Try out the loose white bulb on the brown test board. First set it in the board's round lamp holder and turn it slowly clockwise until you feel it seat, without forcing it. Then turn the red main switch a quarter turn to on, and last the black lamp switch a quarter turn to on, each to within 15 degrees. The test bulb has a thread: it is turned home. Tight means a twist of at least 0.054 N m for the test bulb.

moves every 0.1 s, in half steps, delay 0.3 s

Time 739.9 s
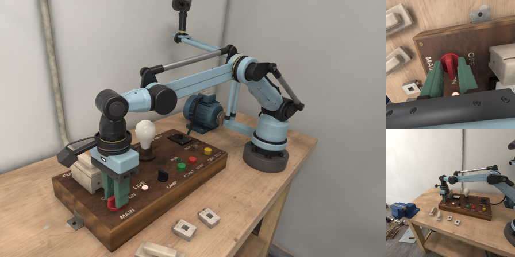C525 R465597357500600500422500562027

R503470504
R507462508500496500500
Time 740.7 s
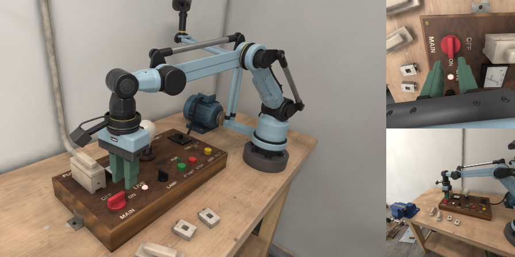C525 R471587364500600500409500541027

R547500550501414498500
R543502548500416500500
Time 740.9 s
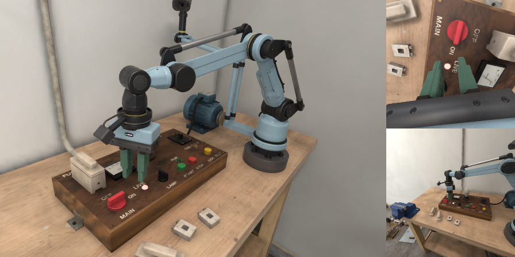C525 R475588369500600500401500512027

R539508543500416500500
R533518536501418498500
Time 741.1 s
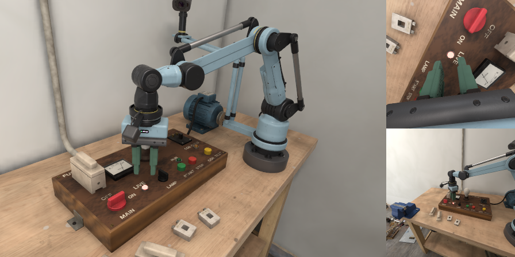C525 R480588374500600500402500482027

R523526525501432498500
R514532513500452500500
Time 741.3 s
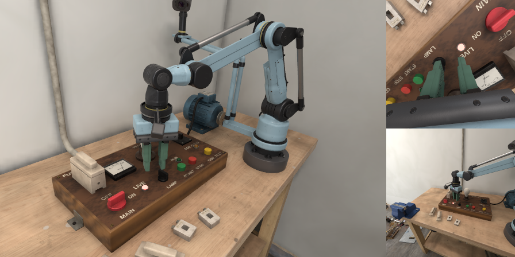C525 R485588379499600500412499453027

R506530505500474500500
R501526503
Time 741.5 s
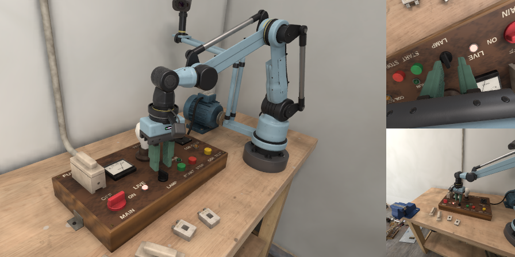C525 R487591382500600500427500431027

R499520502
R500514500500500500480
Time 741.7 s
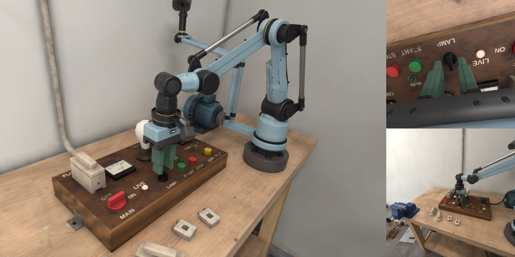C525 R488594383500600500435499424027

hold
hold
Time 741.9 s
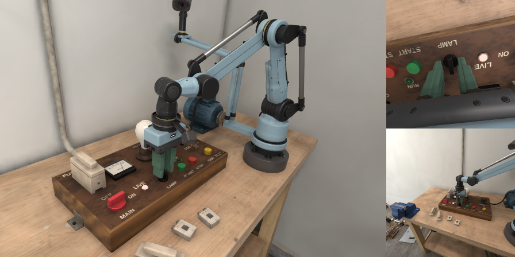C525 R488597383500600500436500423027

hold
hold
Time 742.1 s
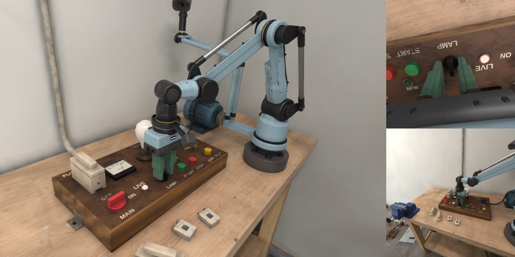C525 R488597383500600500436499423027

hold
hold
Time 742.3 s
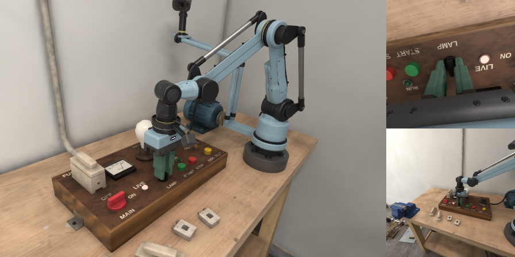C525 R488597383500600500436499423008

R500500500500500500497
R500500500500500500505
hold
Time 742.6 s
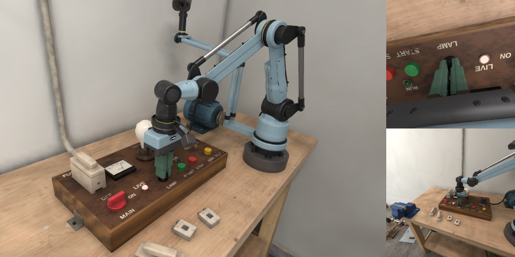C525 R488597383500600500436500423008

hold
hold
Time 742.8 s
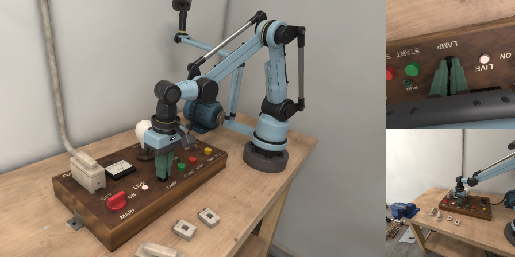C525 R488597383500600500436500423008

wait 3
R500500500500524500500
R500500500500550500500
R500500500500578500500
R500500500500594500500
R500500500500604500500
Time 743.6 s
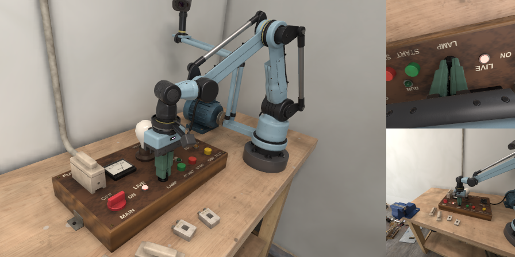C525 R488597383500600500428500431008

R500500500500608500500
R500500500500606500500
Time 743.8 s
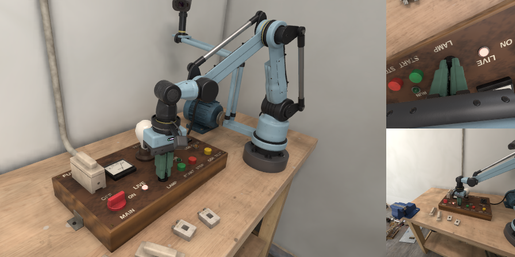C525 R488597383500600500411500455008

R500500500500598500500
R500500500500580500500
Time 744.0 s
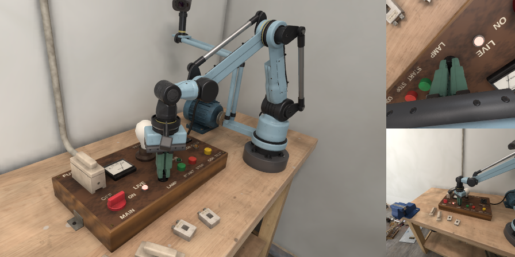C525 R488597383500600500400500492008

R500500500500560500519
R500500500500534500500
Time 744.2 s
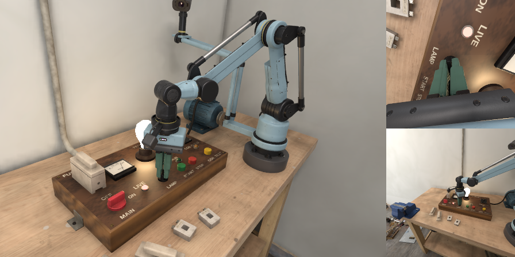C525 R488597383500600500404500530008

hold
hold
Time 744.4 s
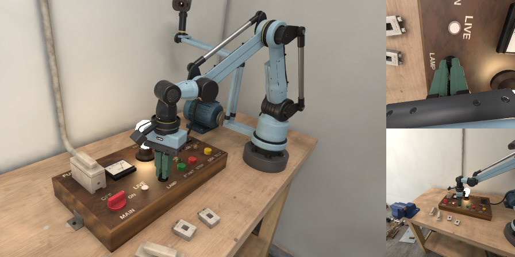C525 R488597383500600500416500554008

hold
hold
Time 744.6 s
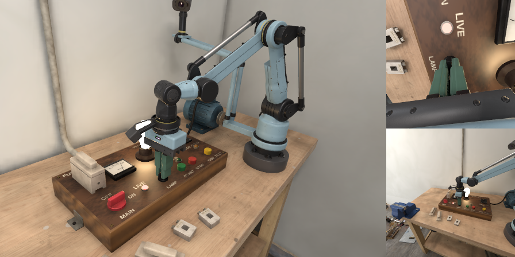C525 R488597383500600500422500562008

hold
hold
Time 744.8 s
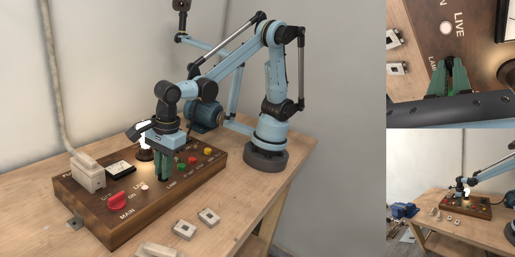C525 R488597383500600500422500562027

R500482500
R500458500
R506428496
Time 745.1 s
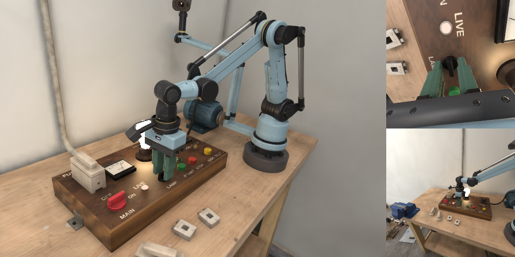C525 R488597383500600500421500562027

R512408490500500500540
R520400483500500500540
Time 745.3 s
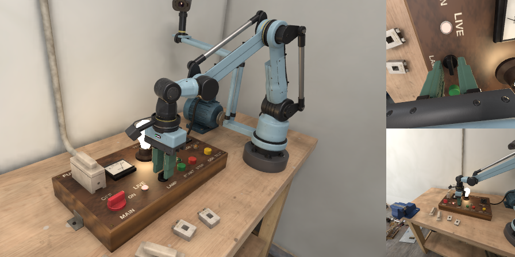C525 R488593383500600500421500562027

R526408479500500500540
R522430482500500500540
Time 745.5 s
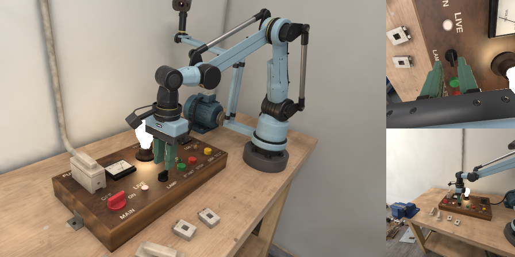C525 R489584382500600500421500562027

R515454487500500500540
R508476493500500500540
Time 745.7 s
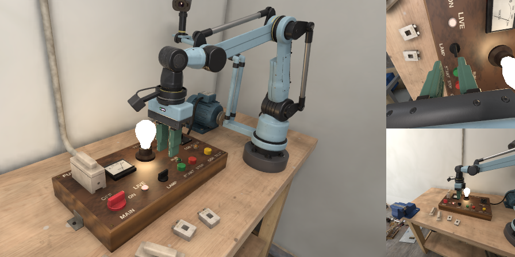C525 R492574380500600500421500562033

R504492497500500500533
hold
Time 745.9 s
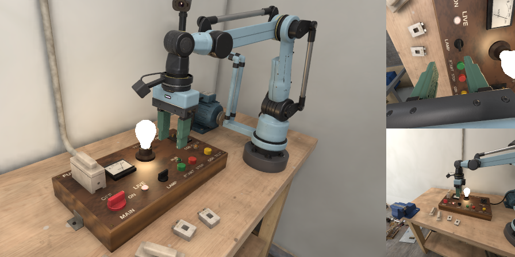C525 R493568379500600500421500562061

hold
hold
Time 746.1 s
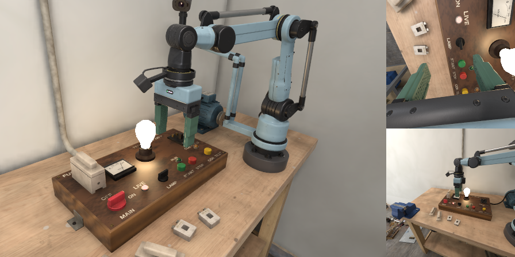C525 R494567378500600500422500562090

hold
hold
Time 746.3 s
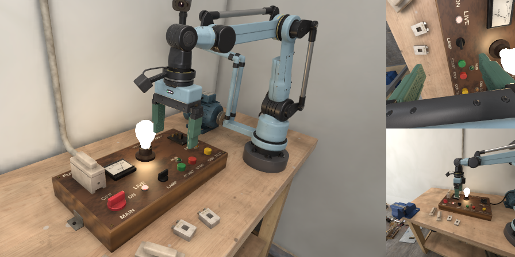C525 R494567378500600500421500562094

hold
hold
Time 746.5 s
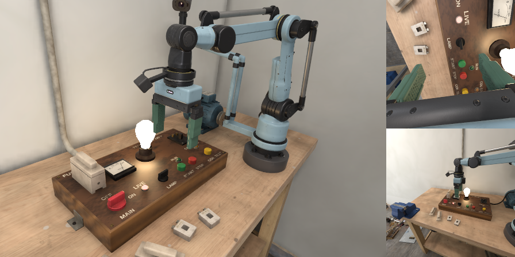C525 R494567378500600500421500562094

hold
hold
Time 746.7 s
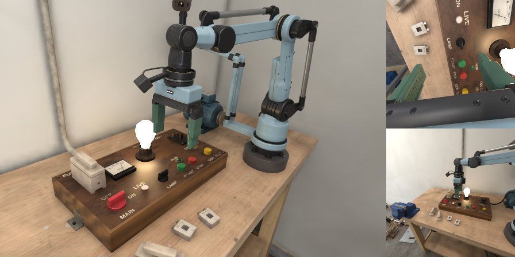C525 R494567378500600500421500562094

hold
hold
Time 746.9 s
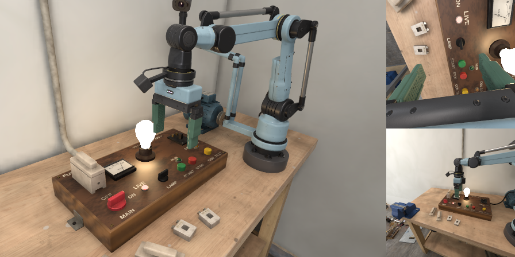C525 R494567378500600500421500562094

done
